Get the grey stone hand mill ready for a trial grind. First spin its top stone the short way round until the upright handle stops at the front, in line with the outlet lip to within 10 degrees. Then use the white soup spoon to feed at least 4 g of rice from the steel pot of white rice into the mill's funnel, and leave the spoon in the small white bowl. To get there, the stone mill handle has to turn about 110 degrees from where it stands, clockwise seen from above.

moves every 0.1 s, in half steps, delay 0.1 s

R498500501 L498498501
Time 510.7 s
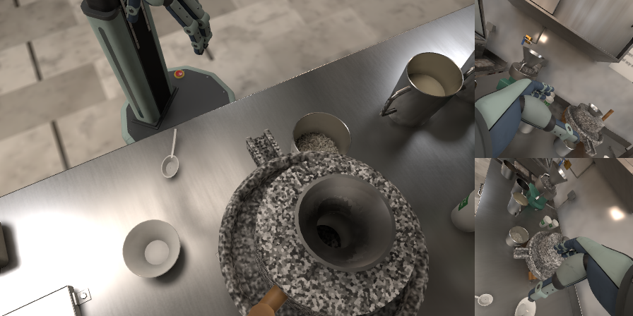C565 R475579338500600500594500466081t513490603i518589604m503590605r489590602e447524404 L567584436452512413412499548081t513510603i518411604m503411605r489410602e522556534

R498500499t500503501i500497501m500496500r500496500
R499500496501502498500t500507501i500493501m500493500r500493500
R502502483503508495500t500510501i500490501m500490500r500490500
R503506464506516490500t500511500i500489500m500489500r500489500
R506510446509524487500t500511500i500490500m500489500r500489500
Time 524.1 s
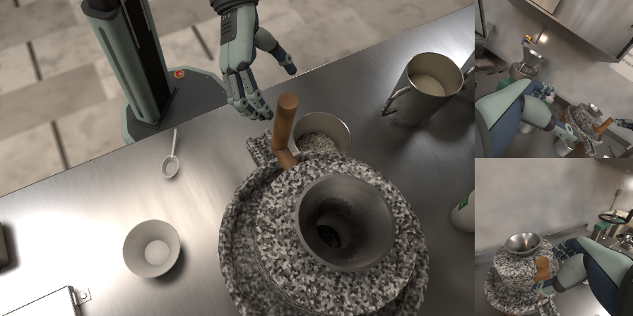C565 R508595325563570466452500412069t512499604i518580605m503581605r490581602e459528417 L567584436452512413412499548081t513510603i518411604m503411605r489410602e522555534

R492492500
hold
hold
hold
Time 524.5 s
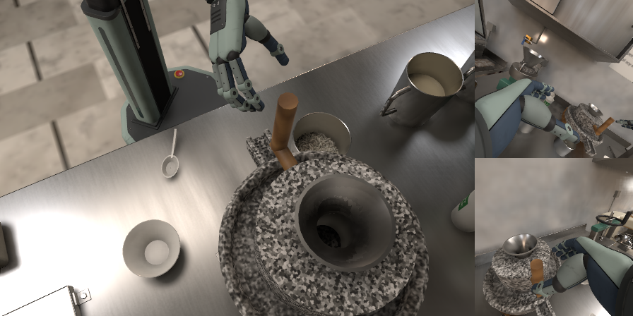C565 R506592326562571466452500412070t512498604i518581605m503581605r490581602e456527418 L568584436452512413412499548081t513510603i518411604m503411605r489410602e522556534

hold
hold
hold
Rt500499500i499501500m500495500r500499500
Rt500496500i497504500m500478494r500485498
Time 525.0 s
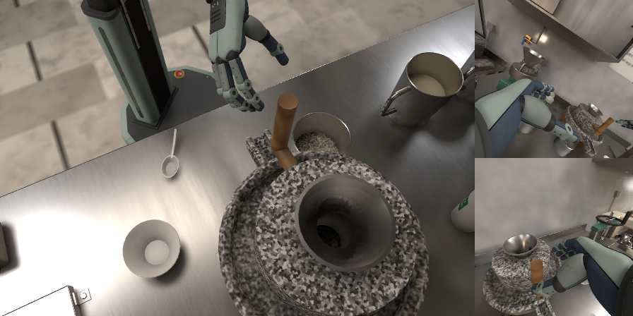C565 R506592326562571466452500412070t512498604i518581605m503581605r490581602e456527418 L567584436452512413412499548081t513510603i518411604m503411605r489410602e522556534

Rt500493500i496507499m501460476r500461485
Rt500493499i496507498m502462462r501455464
Rm502477467r502469458
Rt501497499r502488471
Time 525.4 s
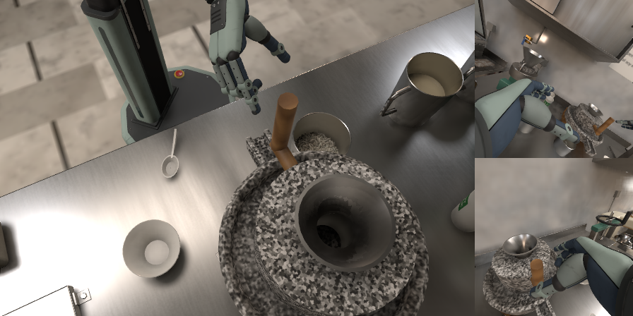C565 R506592326562571466452500412061t512492604i514588604m504543584r490545588e456527418 L568584436452512413412499548081t513510603i518411604m503411605r489410602e522556534

Rm500498494r501498488
Rm500500495r500499495
Ri500503499r500500496
R496500501t500508502i500497501
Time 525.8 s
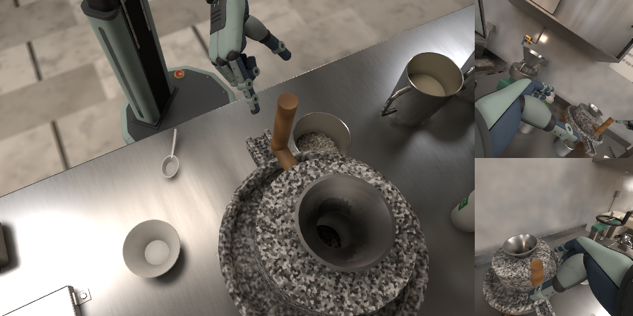C565 R506592326562571466452500412059t513489603i513586605m505536565r492533559e456527418 L568584436452512413412499548081t513510603i518411604m503411605r489410602e522556534

R494502502502502501500t500511502i500493501
R491512505503506503500t500514501i500490500
R480530510505512505500t500513500i500490500e512506499
R469550517508520508500t500510500i500491500e508502485
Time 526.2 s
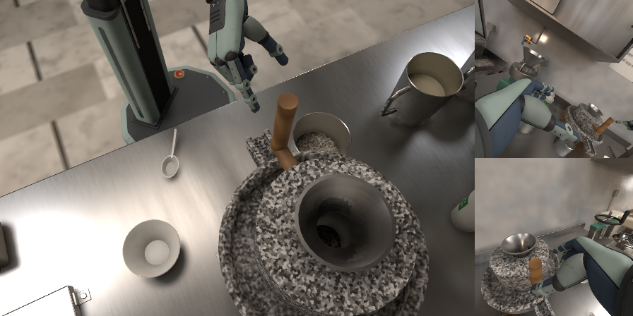C565 R505594326561572466450501413046t513499605i513579606m505537562r492534556e457527419 L567584436452512413412499548081t513510603i518411604m503411605r489410602e522556534

R462564521511526511500t500510500i500490500e512502474
R457572524512528515500t500510500i500489500e524508475
R455578525514530515500t500511500i500490500e531512471
R457576524514530515500t500509500i500491500e538518473
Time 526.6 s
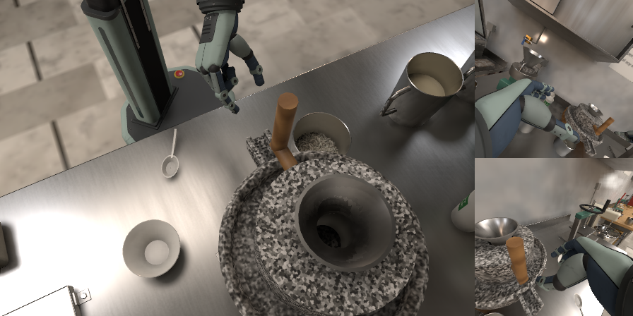C565 R497607331548579462435502424028t513512605i513567606m505537562r492534556e459528415 L568584436452512413412499548081t513510603i518411604m503411605r489410602e522556534

R457576524514530515500t500509500
R455576525514530515500t500503500i500494500
R453576523512532515500t499503500i499495500
R454576523512532515500t500502499i500495499
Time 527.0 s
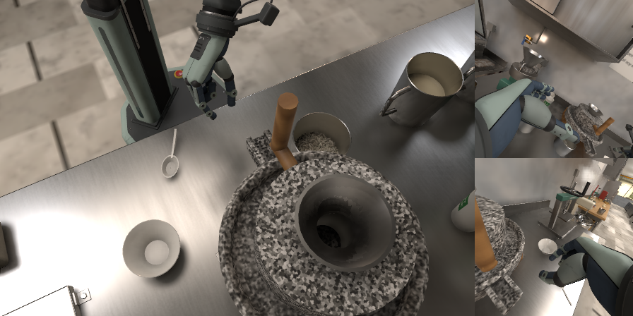C565 R487625336529588462419501441014t513521605i513558606m505537562r492534556e468533410 L568584436452512413412499548081t513510603i518411604m503411605r489410602e522556534

R454576523514530515500t499500500i500498500
R454576523514530515500t500501500
R454576523514530513500t500501500
R454576523514530513500
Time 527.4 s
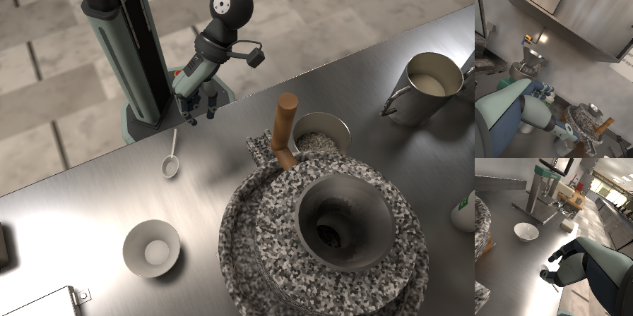C565 R477642341510594466408496462011t513522604i513555606m505537562r492534556e478541401 L568584436452512413412499548081t513510603i518411604m503411605r489410602e521556534

R454576523514530515500
R454576523514532515500
R454576521514532515500
R456572520512528513500
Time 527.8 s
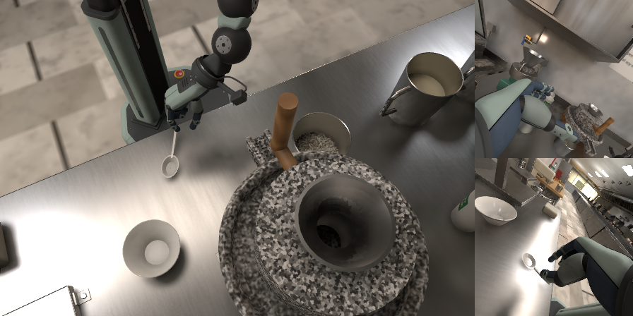C565 R467659347493597476402489484010t513523604i513555606m505537562r492534556e486553389 L568584436452512413412499548081t513510603i518411604m503411605r489410602e521556534

R461562517510524512500
R469548515509520510500
R482528509505512505500
R491512505502504501500
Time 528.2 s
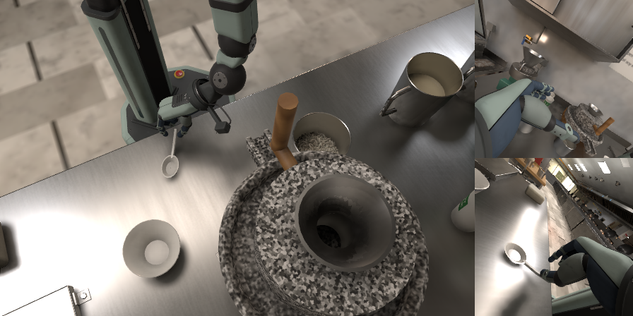C565 R458673351480597486402480501010t513524604i513555606m505537562r492534556e490566379 L568584436452512413412499548081t513510603i518411604m503411605r489410602e521555534

hold
hold
hold
R499504498
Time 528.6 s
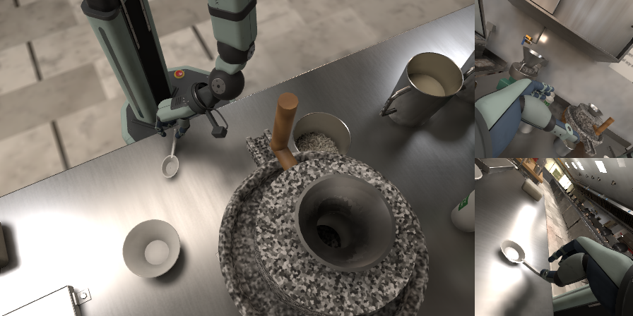C565 R457675352479597488402479503010t513524604i513555606m505537562r492534556e490568378 L567584436452512413412499548081t513510603i518411604m503411605r489410602e521555534

R499510498
R500520500
R502528499
R499528498
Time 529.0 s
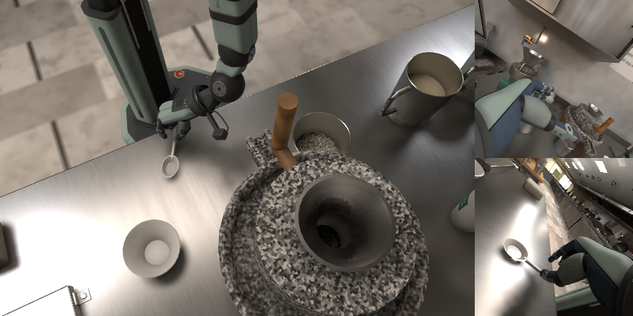C565 R458677351479597488402479503010t513524604i513555606m505537562r492534556e491570377 L568584436452512413412499548081t513510603i518411604m503411605r489410602e521556534

R498522499
R498514501
R500508500
hold
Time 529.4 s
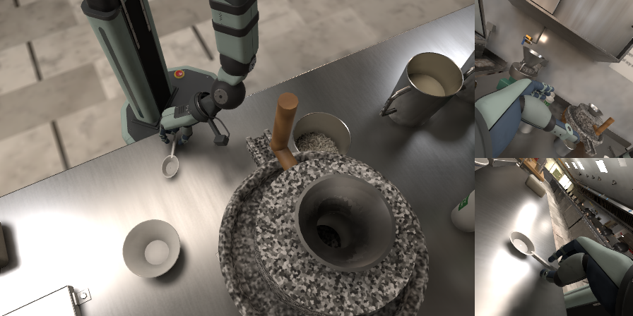C565 R458682351479597488402479503010t513524604i513555606m505537562r492534556e492575376 L568584436452512413412499548081t513510603i518411604m503411605r489410602e521556534

hold
hold
Rt500503500i500495499
Rt500504500i500493499
Rt500504500
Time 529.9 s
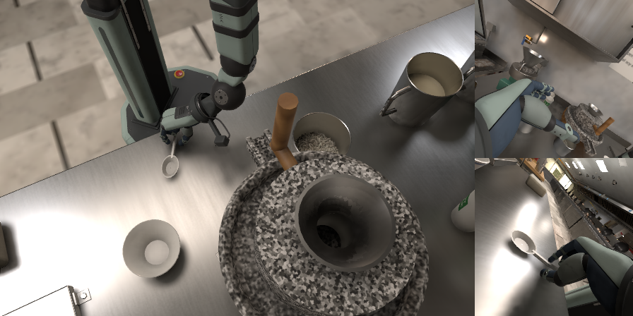C565 R458683351479597488402479503008t513525604i513553605m505537562r492534556e492575376 L568584436452512413412499548081t513510603i518411604m503411605r489410602e521555534

Rt500504500i501496500
Rt500504500i501496500
hold
Rt499504500i500496500
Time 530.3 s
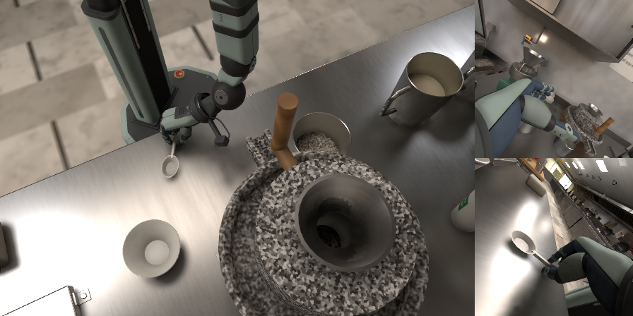C565 R458683351479597488402479503000t513529604i514547605m505537562r492534556e492575376 L568584436452512413412499548081t513510603i518411604m503411605r489410602e521556534

Rt500503500i500498500
Rt500503499i500497499r500500499
Rt501504498i501495498m500500498r500500498
Rm500500497r500500497
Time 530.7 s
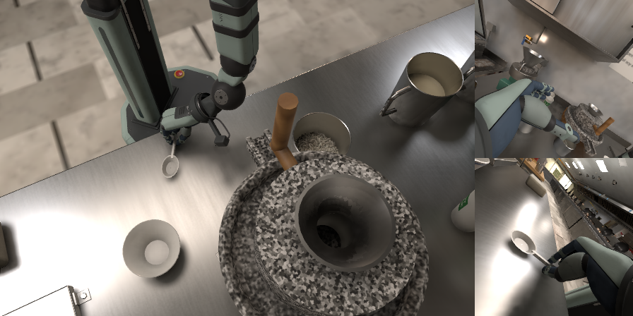C565 R458683351479597488402479503000t513531605i514546605m505537562r492534555e492575376 L568584436452512413412499548081t513510603i518411604m503411605r489410602e521556534

Rt501506498i501494498
Rt500506499m500500497r500500498
Rm500500497r500500498
Rr500500498
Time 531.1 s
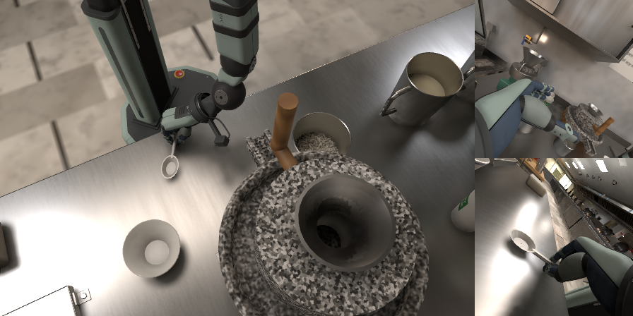C565 R458683351479597488402479503000t513533604i514543604m505537558r492534553e492575376 L568584436452512413412499548081t513510603i518411604m503411605r489410602e521556534

Rt500503499i500497499m500500499
Rt500499500i500502500m500500502r500500501
R498498501499498504500t500494501i499508501m500500502r500500504
R499496502500496508500t500493501i499509501
R501496502501496510500m500500502r500500503
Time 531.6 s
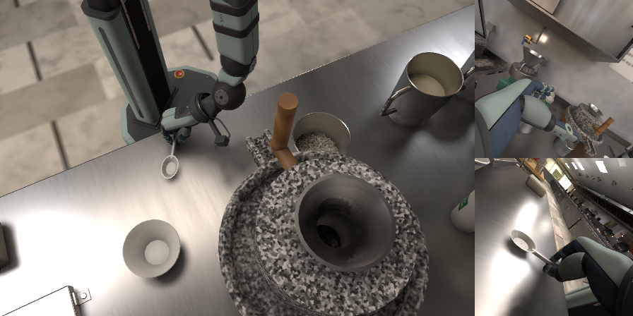C565 R458683351478597488402479503000t513533604i514544605m505537558r492534552e492576376 L568584436452512413412499548081t513510603i518411604m503411605r489410602e521556534

R501498502501496512500
R498498501501496510500m500500502
R498498501500498506500m500500502
hold
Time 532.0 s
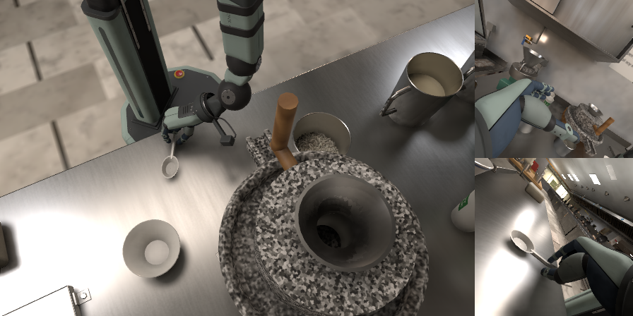C565 R458682351471595488404470499005t513527605i513552606m505537560r492533555e495579380 L568584436452512413412499548081t513510603i518411604m503411605r489410602e521556534

hold
R498498501t500503500i500498500m500500501
R500496500t500506500i501494500
hold
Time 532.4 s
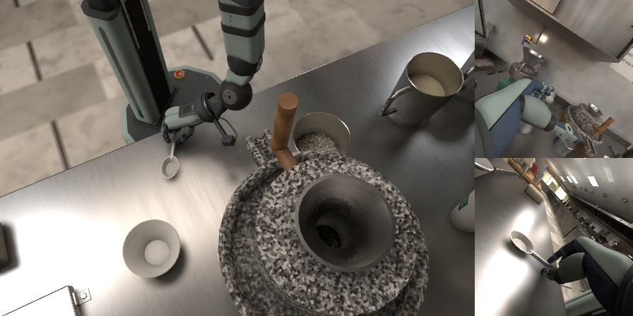C565 R458682351469594487405469499004t513528605i513551606m505537562r492533555e495579380 L568584436452512413412499548081t513510603i518411604m503411605r489410602e521555534

R498498501t500506500i501494500
Rt500503499i500497499
Rt501507497i501493497m500500499r500500499
Rt501511495i502489495m500500497r500500497
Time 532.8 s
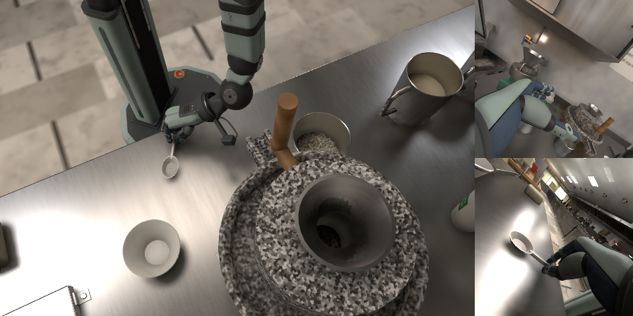C565 R458681351469594487405469499000t513531605i514548606m505537562r492533555e495579380 L568584436452512413412499548081t513510603i518411604m503411605r489410602e521555534

Rt501511496
Rm500500497
Rm500500497r500500498
Rr500500498
hold
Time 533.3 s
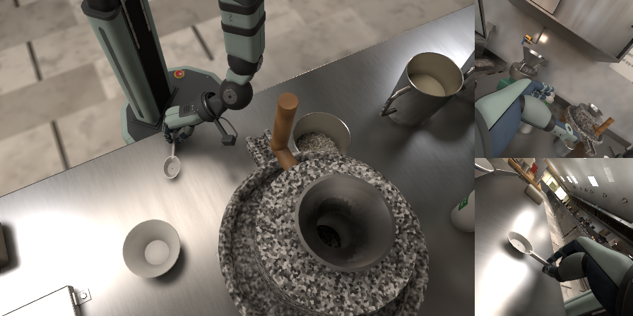C565 R458681351469594487405469499000t513532604i515547605m505537558r492534552e495579380 L568584436452512413412499548081t513510603i518411604m503411605r489410602e521556534

Rm500500497r500500498
hold
R498498501t501511496i501489496r500501498
R496494501t501512496i501488496m500500498r500501498
R494486502
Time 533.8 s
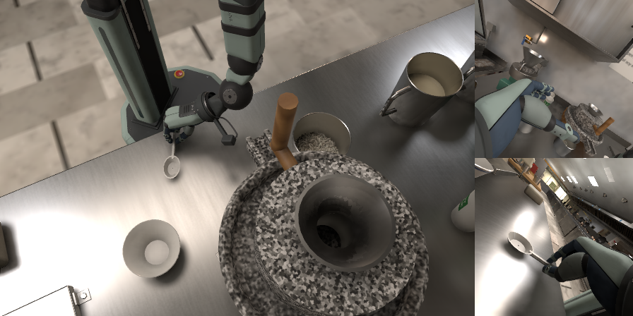C565 R458681352469594487405469499000t513532604i514547605m505537555r492534549e495579380 L568584436452512413412499548081t513510603i518411604m503411605r489410602e521556534

R492474502t502510497i501490497m500501498r500501499
R490464503t502506498i501493497r500501499
R490470503t502505499i501494498m500500501r500501500
R492482502r500500501
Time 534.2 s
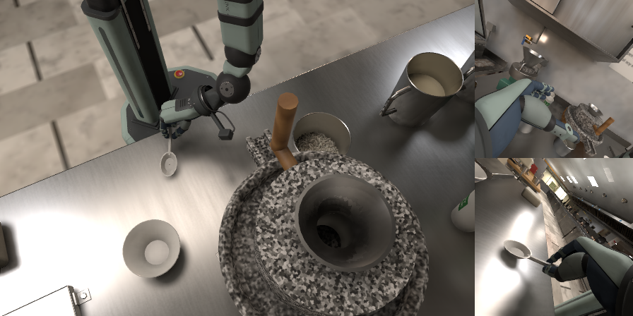C565 R457675352469594487405469499000t513531604i514547606m505538553r492535548e494573381 L568584436452512413412499548081t513510603i518411604m503411605r489410602e521555534

R496492501i500495498
Rt501506498m500500502
hold
hold
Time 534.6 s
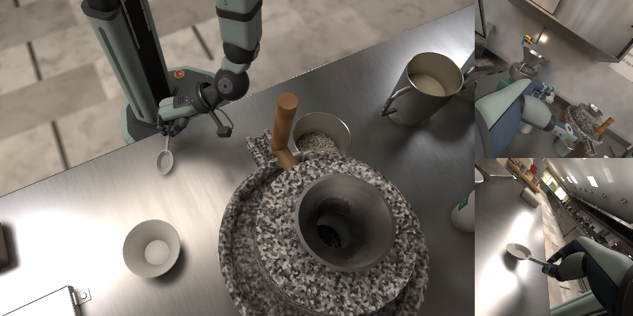C565 R456674352469594487405469499000t513531605i513548605m505537555r492535549e493571381 L568584436452512413412499548081t513510603i518411604m503411605r489410602e521556534

Rr500499501
hold
hold
Rr500499501
hold
Rr500499500
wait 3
R498502501
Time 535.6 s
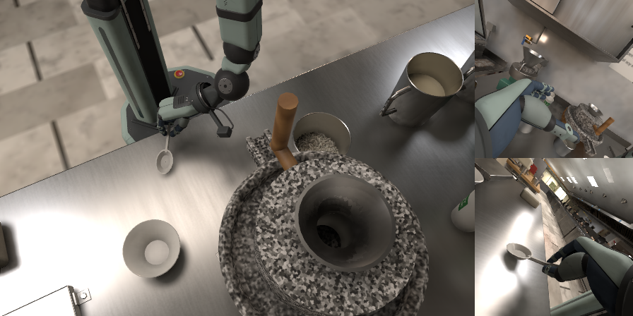C565 R456674352469594487405469499000t513531604i513548605m505537556r492533550e493571381 L568584436452512413412499548081t513510603i518411604m503411605r489410602e521556534

R498506501
R498516501
R498524501
R498528499
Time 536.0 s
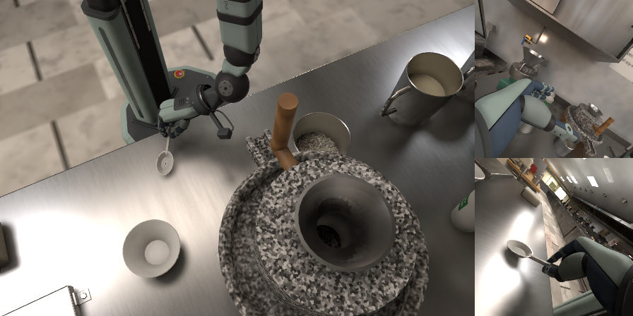C565 R456676352469594487405468499000t513531604i513548605m505537556r492533550e494573381 L568584436452512413412499548081t513510603i518411604m503411605r489410602e521556534

R498526499
R498516501
R498508501
R498504501
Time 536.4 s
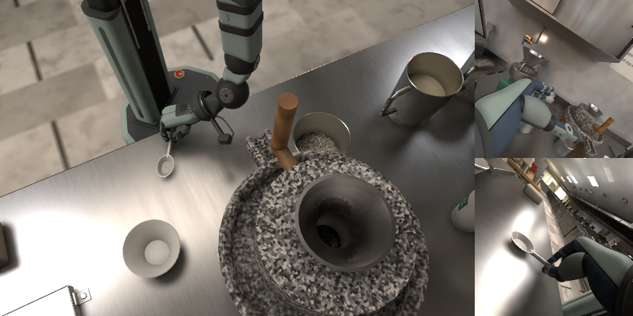C565 R457681352469594487405469499000t513531604i513548605m505537556r492533550e495578380 L568584436452512413412499548081t513510603i518411604m503411605r489410602e521556534

hold
hold
hold
R496498501t500504499i501497499m500499506r500501505
Rt500505499i501495499m500499504r500501503
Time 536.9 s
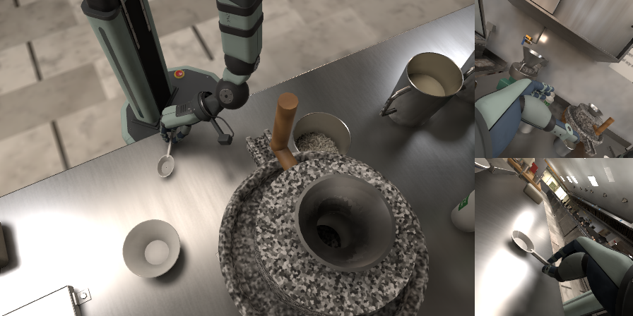C565 R457682352469594487405469499000t513531604i513548605m505537556r492533550e495579379 L568584436452512413412499548081t513510603i518411604m503411605r489410602e521555534

Rm500500502r500501502
Rm500500498r500501499
Rr500501498
hold
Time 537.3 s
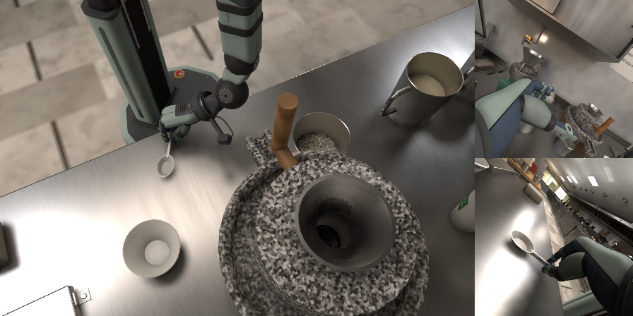C565 R456682352469594487405469499000t513531605i514548606m506537559r492534552e495579379 L568584436452512413412499548081t513510603i518411604m503411605r489410602e521556534

hold
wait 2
R498502499t500503499i500498499
Rt500501500i500499500
R496502501t500499500i500501500
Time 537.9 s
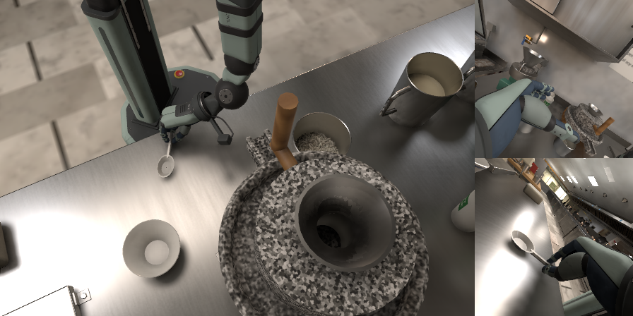C565 R456682352469594487405469499000t513531605i514548606m506536558r492535551e495579379 L568584436452512413412499548081t513510603i518411604m503411605r489410602e521556534

Rt500499500
R498500501t500499500i500501500
Rt500498500i500502500
Rt500496500i499504500
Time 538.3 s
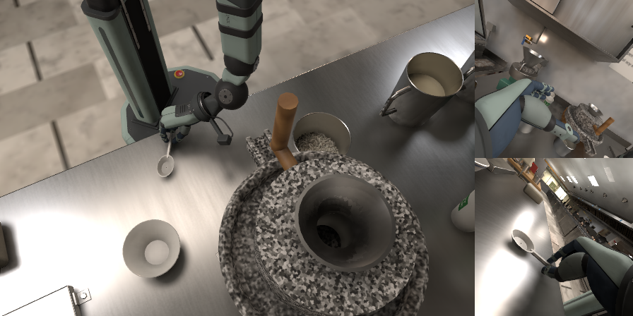C565 R456682352469594487405469499001t513530605i514549606m506536558r492535551e495579379 L568584436452512413412499548081t513510603i518411604m503411605r489410602e521556534

Rm500500501r500500501
Rm500500502r500499503
Ri500501500
Rt500504500i501496500m500500504r500499504
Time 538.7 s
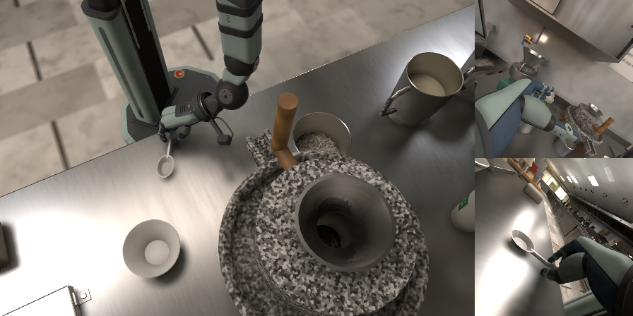C565 R456682352469594487405469499006t513526605i513553606m506536559r492534553e495579379 L568584436452512413412499548081t513510603i518411604m503411605r489410602e521556534

Rt500507500i501493500
hold
Rt500507499i501493499
Rt500504499
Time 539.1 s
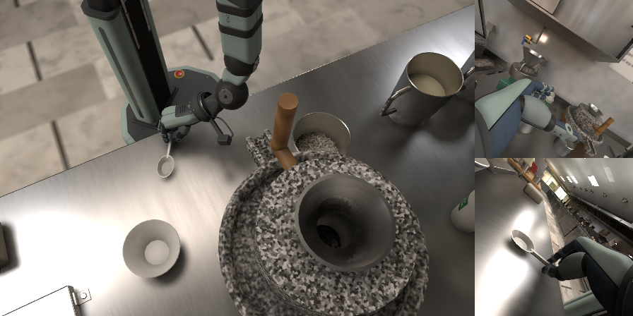C565 R456682352469594487405469499000t513531605i514548606m506536562r492534556e495579379 L568584436452512413412499548081t513510603i518411604m503411605r489410602e521556534

Rt500507497i501492497m500500499r500500499
Rt501511496i502489496m500500497r500500497
Ri502489496
Rt501511496m500500497
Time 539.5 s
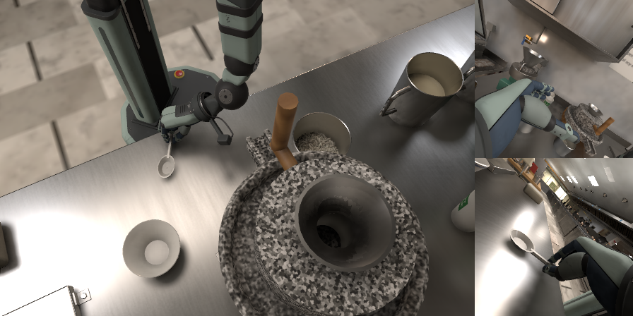C565 R456682352469594487405469499000t513533604i514545606m506536561r492534554e495579379 L568584436452512413412499548081t513510603i518411604m503411605r489410602e521556534

Ri501490496m500500497r500500498
Rr500500498
Rm500500497r500500498
hold
Rm500500497r500500498
hold
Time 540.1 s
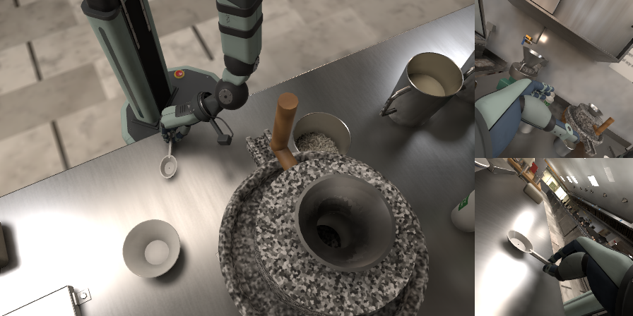C565 R456682352469594487405469499000t513534604i514545605m506536556r492534551e495579379 L568584436452512413412499548081t513510603i518411604m503411605r489410602e521556534

hold
Rm499500502r500500498
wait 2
Rm500500502
hold
Rm500499501
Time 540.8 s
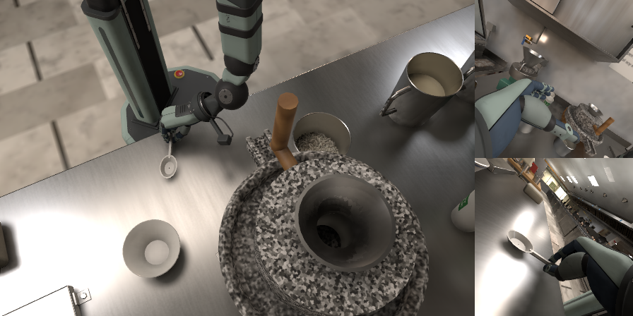C565 R456682352469594487405469499000t513534604i514544605m505536557r492534548e495579379 L568584436452512413412499548081t513510603i518411604m503411605r489410602e521556534

hold
hold
hold
R496494501m500499501
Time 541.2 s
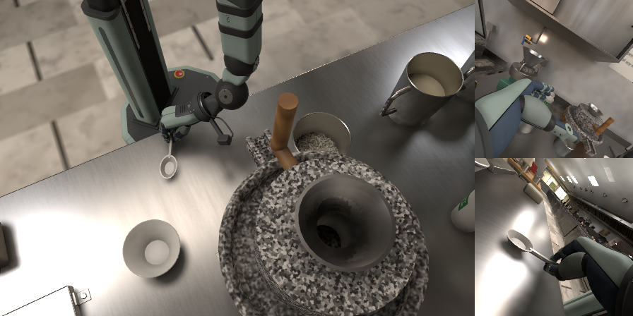C565 R456682352469594487405469499000t513535603i514543605m505535558r492534548e495579379 L568584436452512413412499548081t513510603i518411604m503411605r489410602e521556534

R496484501
R494468502m500500502
R494474502m500500502
R496490501m500500502
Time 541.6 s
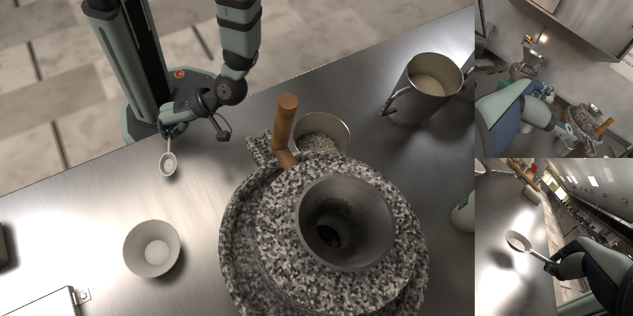C565 R456678352469594487405469499000t512535603i514543605m505535559r492534548e494576380 L568584436452512413412499548081t513510603i518411604m503411605r489410602e521556534

Rm500500502
Rm500499501
hold
Rm500498500
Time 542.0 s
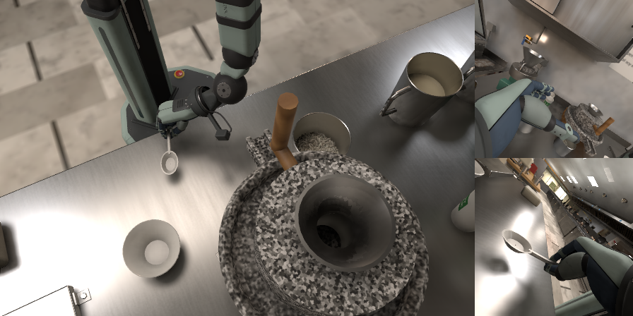C565 R456677352469594487405469499000t512535603i514543605m505534561r492534548e494574380 L568584436452512413412499548081t513510603i518411604m503411605r489410602e521556534

hold
Rm500498500
hold
Rm500499501
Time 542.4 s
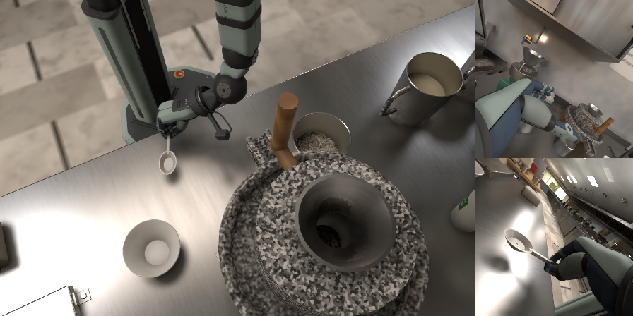C565 R455677352469594487405469499000t512535603i514543605m505532561r492534548e494574380 L568584436452512413412499548081t513510603i518411604m503411605r489410602e521556534

Rm500500502
Rm500501503
hold
Rm500501503
